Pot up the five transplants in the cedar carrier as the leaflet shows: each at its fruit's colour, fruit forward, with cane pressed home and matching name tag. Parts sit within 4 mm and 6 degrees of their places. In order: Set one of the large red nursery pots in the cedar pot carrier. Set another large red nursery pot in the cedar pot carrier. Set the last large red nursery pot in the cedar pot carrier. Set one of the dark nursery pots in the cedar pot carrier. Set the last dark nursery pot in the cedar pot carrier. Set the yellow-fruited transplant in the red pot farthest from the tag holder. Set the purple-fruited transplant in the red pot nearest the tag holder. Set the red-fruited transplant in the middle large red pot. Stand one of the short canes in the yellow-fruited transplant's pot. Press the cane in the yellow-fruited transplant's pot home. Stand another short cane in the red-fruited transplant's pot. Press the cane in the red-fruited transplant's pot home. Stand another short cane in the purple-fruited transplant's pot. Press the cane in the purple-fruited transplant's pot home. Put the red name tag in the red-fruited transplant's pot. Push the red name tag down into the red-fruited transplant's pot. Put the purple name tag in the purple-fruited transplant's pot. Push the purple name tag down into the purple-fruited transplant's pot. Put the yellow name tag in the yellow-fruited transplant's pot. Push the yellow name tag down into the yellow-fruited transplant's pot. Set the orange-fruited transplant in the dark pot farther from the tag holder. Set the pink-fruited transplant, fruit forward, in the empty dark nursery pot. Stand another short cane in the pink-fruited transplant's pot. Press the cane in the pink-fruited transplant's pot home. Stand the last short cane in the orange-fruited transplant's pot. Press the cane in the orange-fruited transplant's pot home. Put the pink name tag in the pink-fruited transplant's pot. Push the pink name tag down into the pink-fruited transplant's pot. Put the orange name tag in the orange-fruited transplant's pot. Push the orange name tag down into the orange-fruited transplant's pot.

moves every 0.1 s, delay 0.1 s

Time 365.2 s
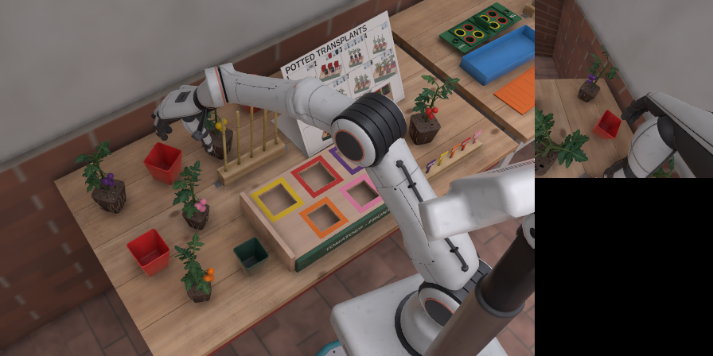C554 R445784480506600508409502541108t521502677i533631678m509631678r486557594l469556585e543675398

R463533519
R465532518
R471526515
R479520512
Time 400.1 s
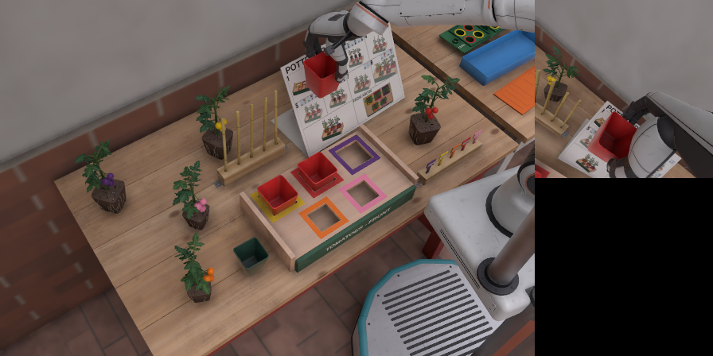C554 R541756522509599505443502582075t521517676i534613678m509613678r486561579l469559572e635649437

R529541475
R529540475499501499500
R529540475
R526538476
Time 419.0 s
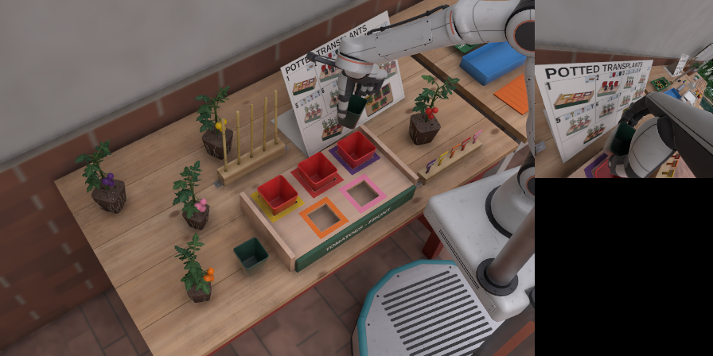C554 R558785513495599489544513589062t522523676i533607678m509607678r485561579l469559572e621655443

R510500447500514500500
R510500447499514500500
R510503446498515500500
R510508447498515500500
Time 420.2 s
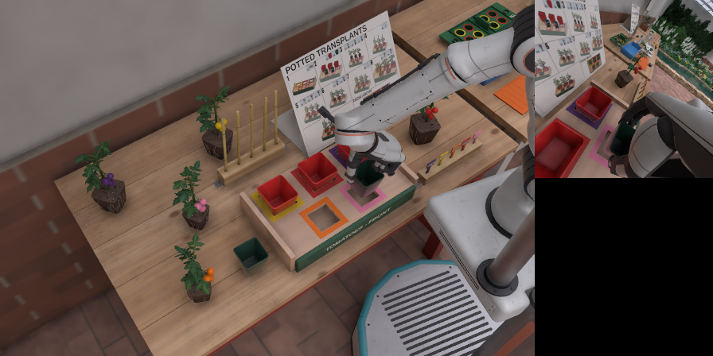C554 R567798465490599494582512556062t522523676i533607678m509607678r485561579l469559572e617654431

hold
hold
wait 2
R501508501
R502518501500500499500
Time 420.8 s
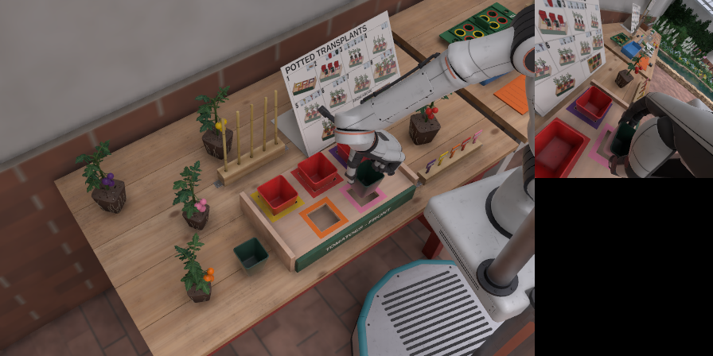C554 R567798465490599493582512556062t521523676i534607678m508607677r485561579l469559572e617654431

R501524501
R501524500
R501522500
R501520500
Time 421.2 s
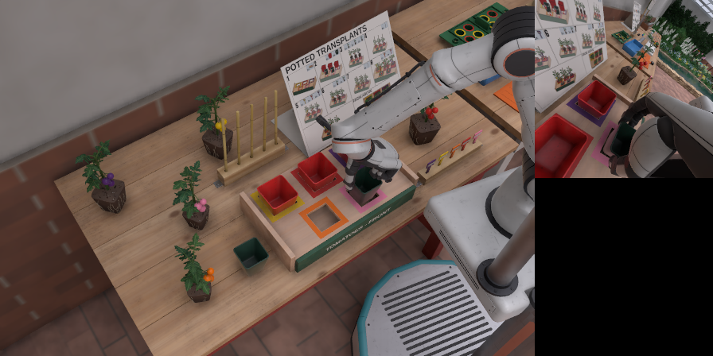C554 R567808466492599493582511556062t521523676i534607678m508607677r485561579l469559572e609658433

R501515500
R501510500t501507499i500497500m500496499
R501505500t500502500i500499500m500499500
Rt501500500i500501500m500501500
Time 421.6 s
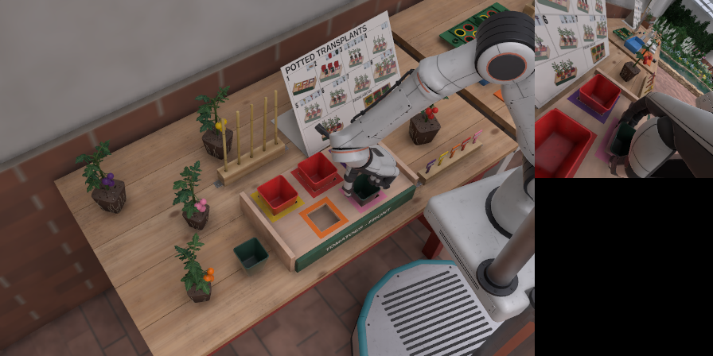C554 R567814466491599494582511556062t521523676i533606677m508606677r485561579l469559572e605661434

Rt500499500i500502500m500502500
Rt500499500i500503501m500503500
Rt500499500i500504501m500503500
R501503500498500501500t500495500i500509501m500508501r500499502l500499502
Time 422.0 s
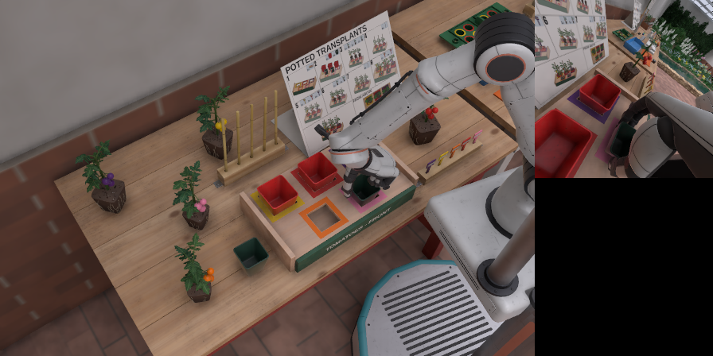C554 R567814466492600494582510556066t520520676i533606677m508608677r485561579l469559572e604662434

Rt501491500i501517501m500514501
Rt501494500i501519501m501514501r500497508l501497507
R503504500i501519500m501513501r500498505l501499504
Ri501517500m501510501r500499503l501498507
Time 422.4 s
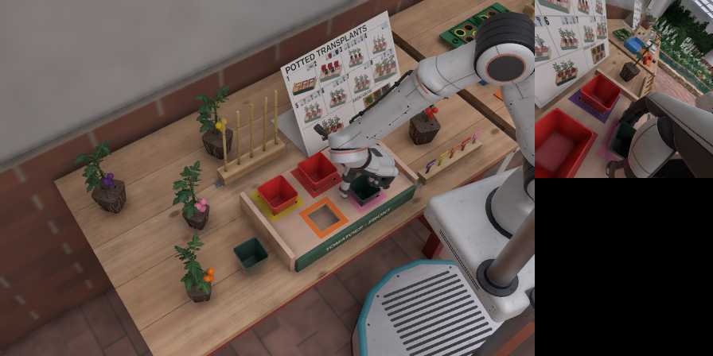C554 R566814466492599494582510556083t521513676i533614678m509619677r486558585l469557577e604662434

Ri501515500r500498505l501499506
hold
Rr500499504
Rm500504501r500500503l501500501
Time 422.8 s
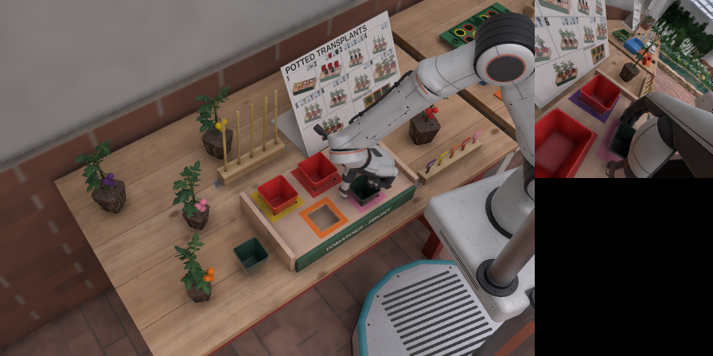C554 R566814465492600494582510556088t521513676i534622678m509623677r486556591l469555584e604662433

Rm500503501r500501502
Ri500509500m500502502r500501502
R504503500i500508500
R503493500m500502502
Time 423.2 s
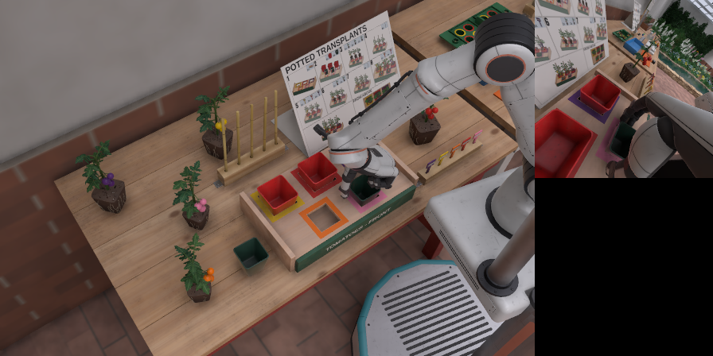C554 R566814466492600494582509556089t521513676i534624678m509622678r486557594l470555585e604662433

R503480500t500496500i500507499m500506501
R502467500499495501500i500498500m500502499
R500461499501489501500i500494500m500499498
R494465495501485500500m500498499
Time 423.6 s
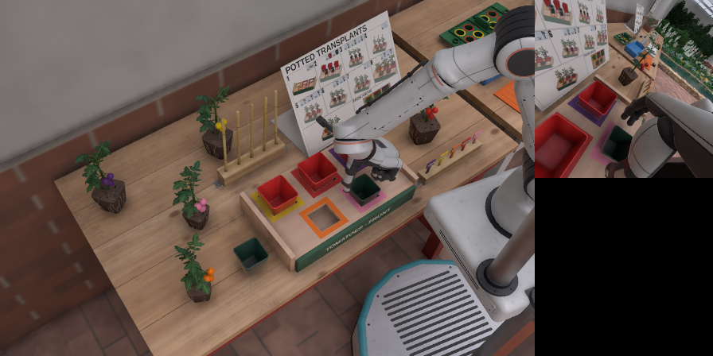C554 R567804466492599493579511561097t521509676i534630678m509626679r486557594l470555585e611657432

R487473491501483500500i500496500
R476484485502483500500
R469494478502483499500
R465499475502482499500
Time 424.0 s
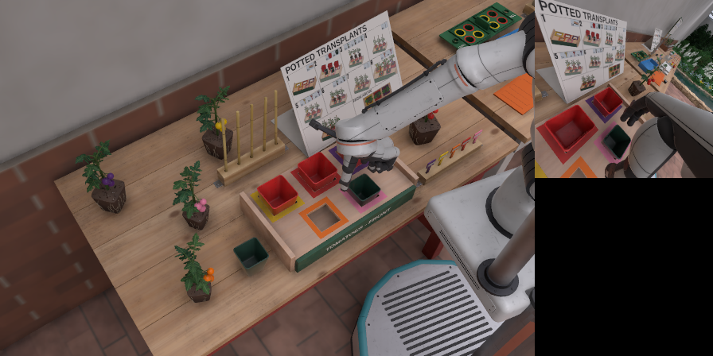C554 R559794460493600493561510579094t521509676i534624678m509625678r486557594l470555585e620653427

R464500475501482500500
R464499475501482501500
R463499475501482501500
R464499476501482501500
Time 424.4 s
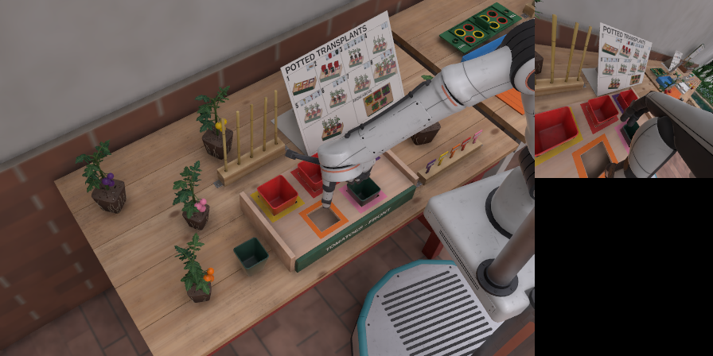C554 R543794449497600494537506593094t521509676i534624678m509625678r486557594l470555585e613656422

R464500476501482501500
R464501475501483501500
R463502475501483501500
R465503476501482501500
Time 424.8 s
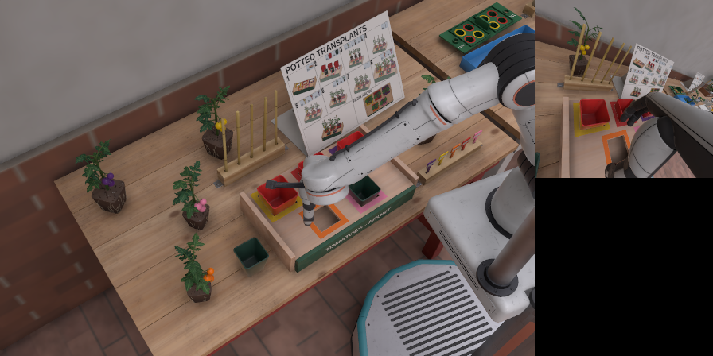C554 R527794438499600496512504599094t521509676i534624678m509625678r486557594l470555585e607659417

R465504476501482501500
R465506476501482501500
R465508476501482501500
R465509476500482501500
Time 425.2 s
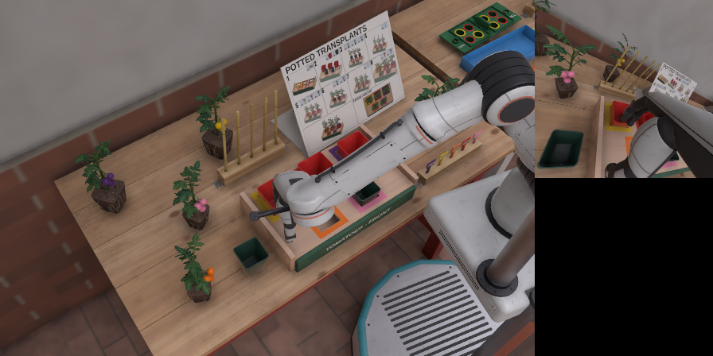C554 R511797428500600498484502599094t521509676i534624678m509625678r486557594l470555585e600664412

R466510477500483502500
R467511479501483502500
R470511480501484501500
R477509484501488501500
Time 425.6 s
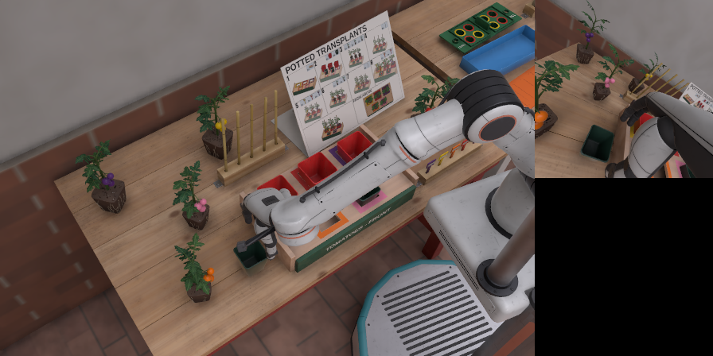C554 R496802418501600500459501591094t521509676i534624678m509625678r486557594l470555585e593671408

R484507489500491502500
R492504495
hold
hold
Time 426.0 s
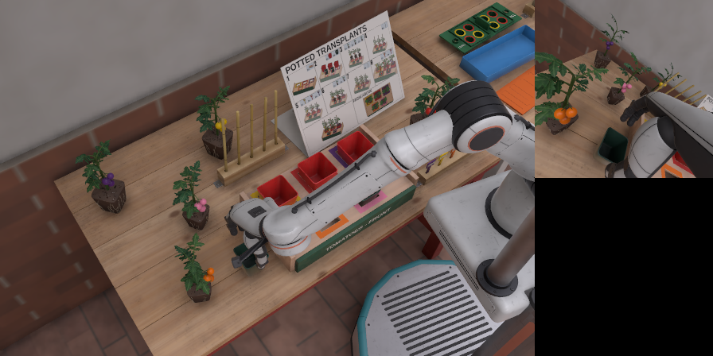C554 R490805413500600500449500586094t521509676i534624678m509625678r486557594l470555585e589675406

hold
R501499501500500500500
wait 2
R501499500
hold
R502504500500499500500
R504512501500498500500
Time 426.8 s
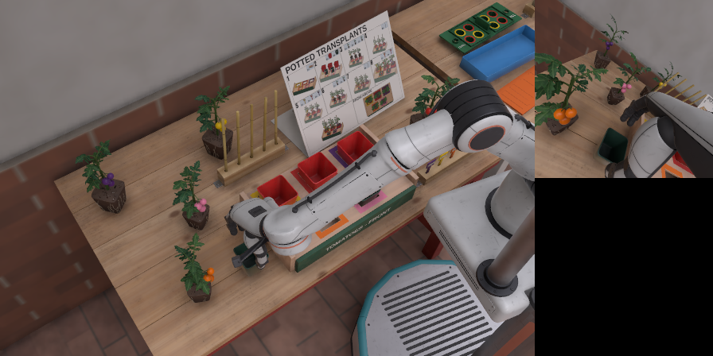C554 R490805413500600500449500586094t521509676i534624678m509625678r486557594l470555585e589675407

R504519502500498500500
R503520501
R503519501t500506500i500494500m500494500
R502516500t500512500i500488500m500489500
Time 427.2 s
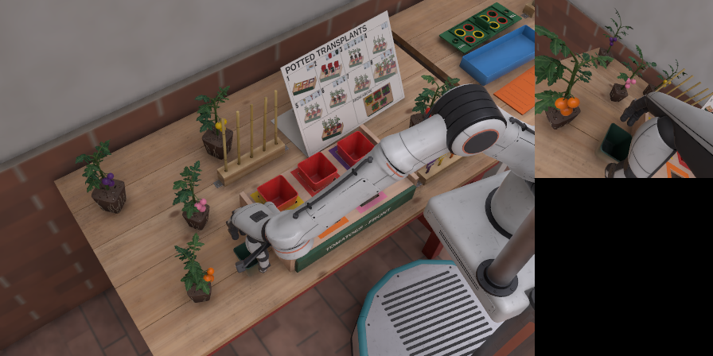C554 R491812414501600500447500585094t521509676i534624678m509625678r486557594l470555585e587678406

R501512500t500512500i500487500m500488500
Rt500511500i500488500m500488500
Rt500510500i500495500m500489500
Rt500497500i500501500m500495500
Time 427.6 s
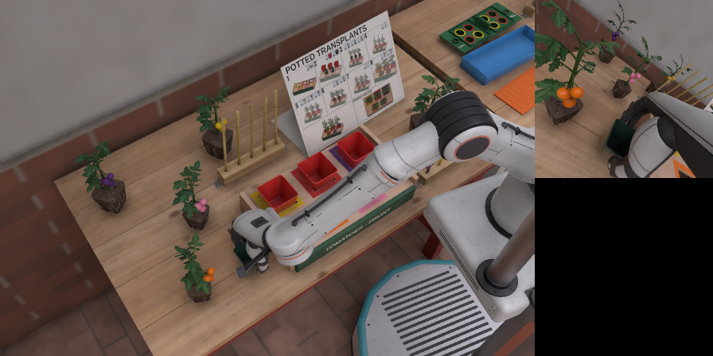C554 R491818414500600500447500585067t521522676i534609678m509611678r486557594l470555585e585681406

R501499501t500501500i500499500m500500499r500500499
Rt500506499i499497500m500499499r500501497l500501497
Rt501511499i499495500m500498499r500500496l501500496
Rm500496499r500500496l501501496
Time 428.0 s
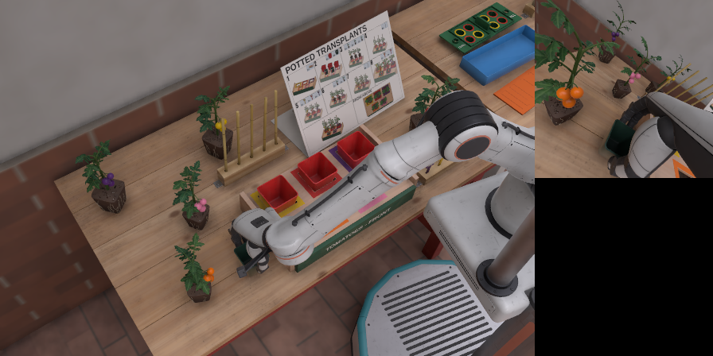C554 R491817414500600500447500585065t521522677i534608678m509609678r486557593l470556584e585681406

Rt500510499i500493499m500494499r500500496l501501496
Rr500500496
Rr500501496l500501497
Rr500501496l500501497
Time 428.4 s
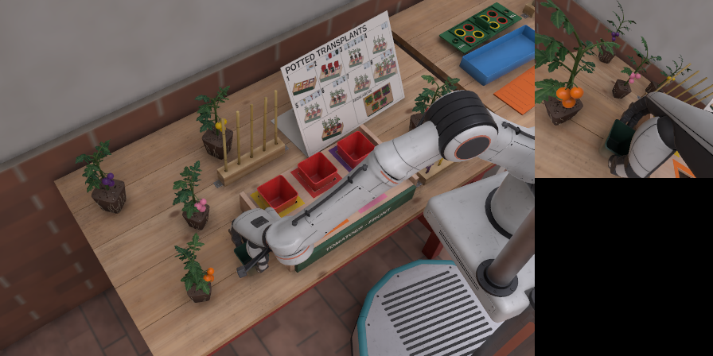C554 R491817414500600500447500585063t521523676i534607678m509608678r486557587l470557578e585681406

hold
Rt501510499r500501496l500501497
hold
hold
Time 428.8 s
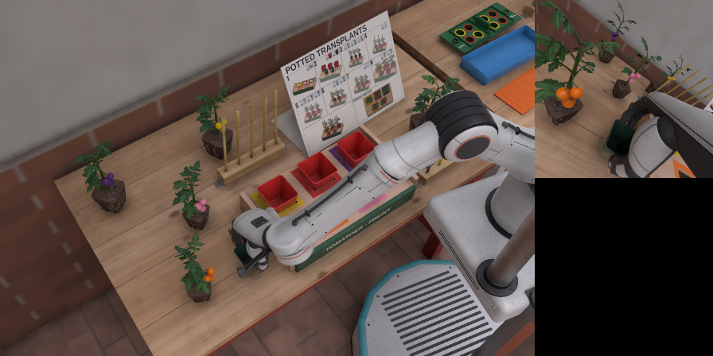C554 R491817414500600500447500585063t521523676i534607678m509607678r486558583l469558575e585681406

R500499501r499502498l500501498
hold
hold
hold
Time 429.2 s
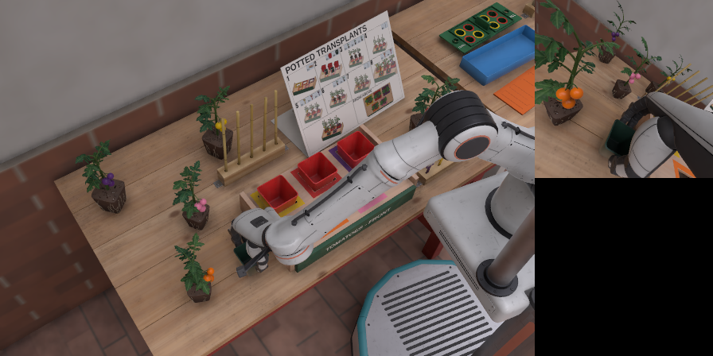C554 R491817414500600500447500585063t521523676i534607678m509607678r486560580l469560572e585681406

R501486500
R503471501
R507458504
R512453507500499500500
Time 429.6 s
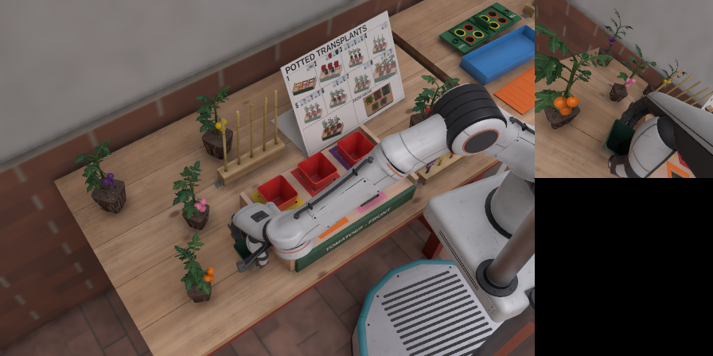C554 R492809414500600500447500585063t521523676i534607678m509607678r486560579l469560572e587677406

R517450510
R524453514
R532465519500499499500
R540477524
